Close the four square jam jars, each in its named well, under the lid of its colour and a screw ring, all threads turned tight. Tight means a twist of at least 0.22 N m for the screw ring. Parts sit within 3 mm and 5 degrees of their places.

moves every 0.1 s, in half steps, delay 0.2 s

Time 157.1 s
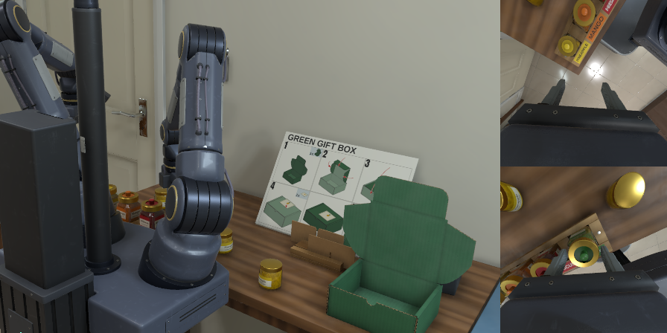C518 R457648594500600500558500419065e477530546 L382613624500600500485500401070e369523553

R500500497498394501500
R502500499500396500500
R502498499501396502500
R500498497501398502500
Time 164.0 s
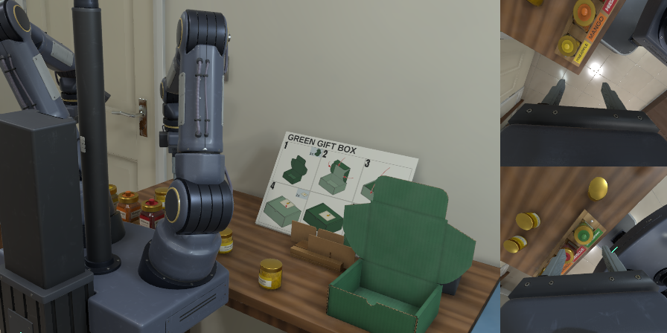C518 R457621594500600500518500402070e478522530 L382613624500600500485500401070e369523553

hold
hold
R500498497
done
